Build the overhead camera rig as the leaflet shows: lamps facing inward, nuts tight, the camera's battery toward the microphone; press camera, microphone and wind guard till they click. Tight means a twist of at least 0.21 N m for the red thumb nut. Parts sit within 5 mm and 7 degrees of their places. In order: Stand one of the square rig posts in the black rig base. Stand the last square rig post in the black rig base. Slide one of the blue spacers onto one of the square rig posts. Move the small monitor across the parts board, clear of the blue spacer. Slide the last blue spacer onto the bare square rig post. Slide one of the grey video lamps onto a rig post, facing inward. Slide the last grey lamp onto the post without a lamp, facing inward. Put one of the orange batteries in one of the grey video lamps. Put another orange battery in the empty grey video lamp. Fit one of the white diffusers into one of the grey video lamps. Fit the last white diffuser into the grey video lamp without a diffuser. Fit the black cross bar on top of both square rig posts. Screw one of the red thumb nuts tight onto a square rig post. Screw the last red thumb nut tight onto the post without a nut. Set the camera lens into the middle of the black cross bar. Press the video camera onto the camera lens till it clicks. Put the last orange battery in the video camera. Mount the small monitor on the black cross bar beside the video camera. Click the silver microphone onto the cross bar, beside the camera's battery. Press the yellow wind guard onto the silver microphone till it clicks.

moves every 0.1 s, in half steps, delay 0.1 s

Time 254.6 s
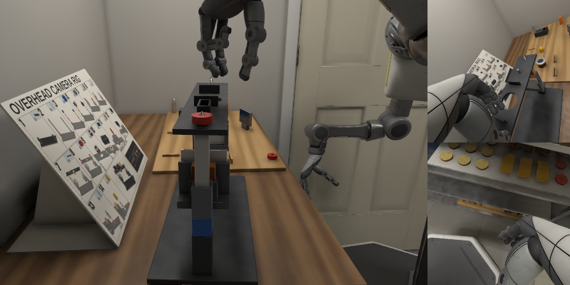C519 R606655547552578466419558509104t509490633i525612635m507613635r489613631e685598584 L510518388499600499569500428036t514475634i526423635m507423635r489457571e597516369

L536526584504538498500
L535528583504538498500e501516503
L535532583501538498500
L538536582501536498500
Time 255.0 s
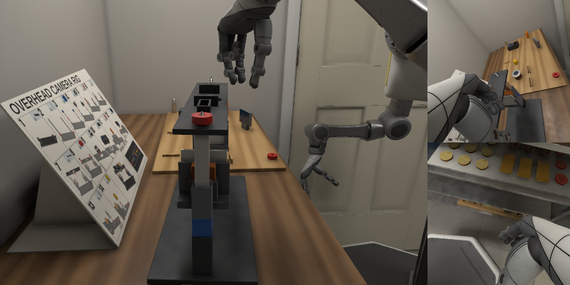C519 R606655547552578466419558509104t509490633i525612635m507613635r489613631e685598584 L517525406500600499546499411036t514475634i526423635m507423635r489457571e597521370

L538542582503536499500
L535548583503538499500
L535556583503538499500
L536560581503536499500
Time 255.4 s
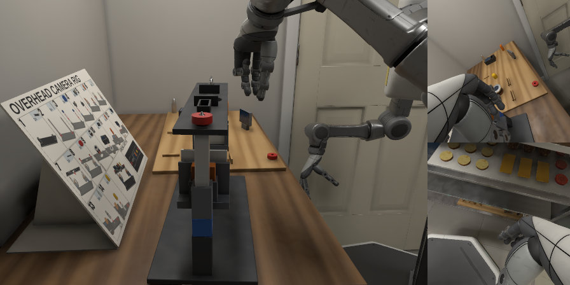C519 R606655547552578466419558509104t509490633i525612635m507613635r489613631e685598584 L524535423500600499520499402036t514475634i526423635m507423635r489457571e596526371

L536564581503534499500
L536564581501536498500e489516507
L534564580502536501500
L535566579502534501500
